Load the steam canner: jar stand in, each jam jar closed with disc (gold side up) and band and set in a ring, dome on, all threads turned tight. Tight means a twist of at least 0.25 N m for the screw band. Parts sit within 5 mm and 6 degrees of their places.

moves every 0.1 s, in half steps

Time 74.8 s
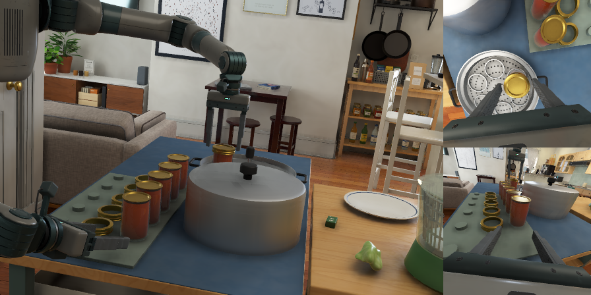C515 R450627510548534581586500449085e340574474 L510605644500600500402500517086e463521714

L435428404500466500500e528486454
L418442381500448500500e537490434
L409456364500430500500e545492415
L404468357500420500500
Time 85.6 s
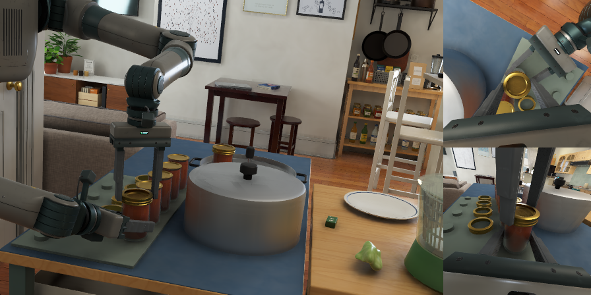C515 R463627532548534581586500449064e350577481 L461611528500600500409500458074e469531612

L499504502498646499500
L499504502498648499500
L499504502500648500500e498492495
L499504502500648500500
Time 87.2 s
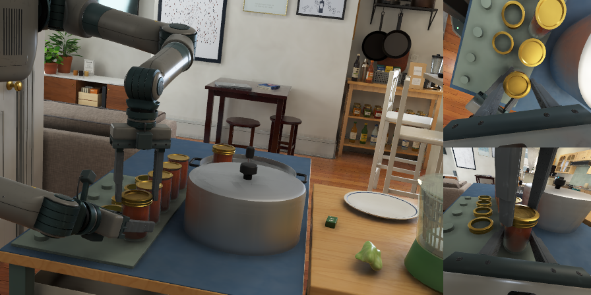C515 R463627532548534581586500449064e350577481 L461612528500600500596500528074e470526611

L498502503500558500500
hold
hold
hold
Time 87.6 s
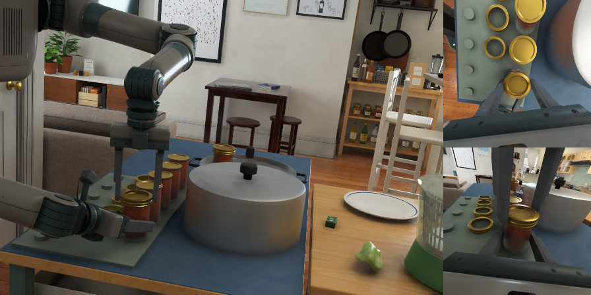C515 R463627532548535581586500449064e350577481 L461612528500600500599500512074e470526611

hold
L499500502500500500510
L499500502500500500508
hold
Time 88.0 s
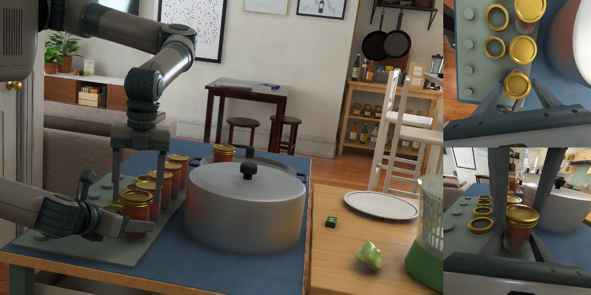C515 R463627532548534581586500449064e350577481 L461613528500600500599500511082e470526611

hold
L498498503500476500500e498496495
L498498503500432500500
L498498503500390500500
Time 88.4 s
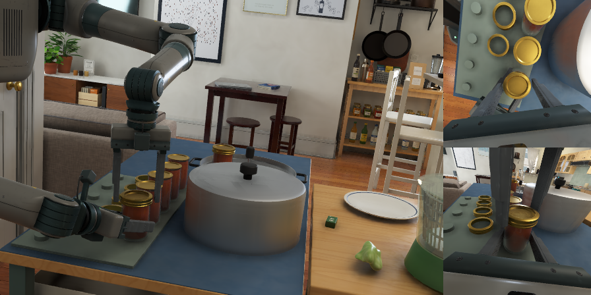C515 R463627532548534581586500449064e350577481 L461613528500600500595500530082e470526611

L499496502500364500500
L499498502500354500500e497510501
L501498503500350500500
L500498504500350500500e498506499
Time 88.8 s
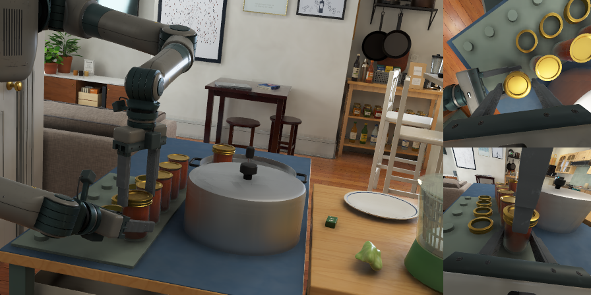C515 R463627532548534581586500449064e350577481 L461612528500600500545500589082e470527611

L498500503500350500500
L498498503500350500500
L498498503500348500500e497508496
L499498502500348500500
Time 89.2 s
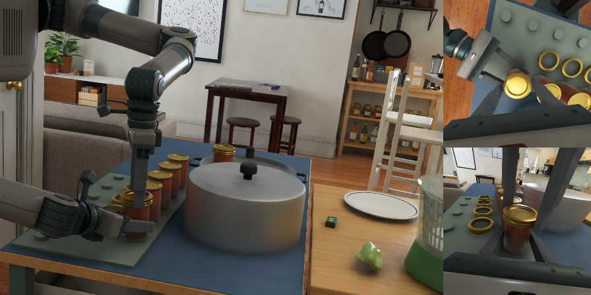C515 R463627532548534581586500449064e350577481 L461612528500600500465500594082e470528612

L499498502500348500500
L499498502500350500500e497510496
L498498503500350500500
L498498503500374500500
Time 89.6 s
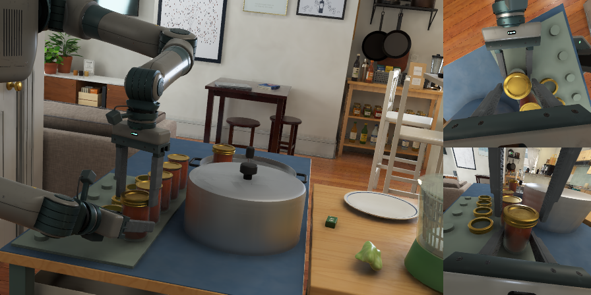C515 R463627532548534581586500449064e350577481 L461612528500600500407500537082e470529612

L498498503500418500500
hold
hold
hold
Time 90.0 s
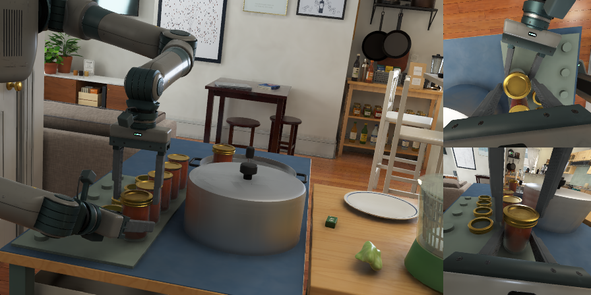C515 R463627532548534581586500449064e350577480 L461612528500600500401500512082e470530612

L499498502
L499498502500500500486
hold
hold
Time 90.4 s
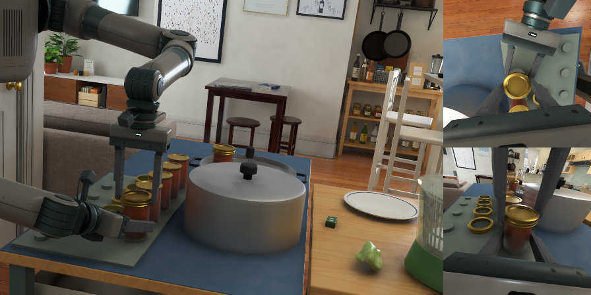C515 R463627532548534581586500449064e350577481 L461612528500600500401500512073e470530612

hold
L499498502500524500500
L499498502500568500500e497496496
L499498502500612500500
L499500502500638500500e497492496
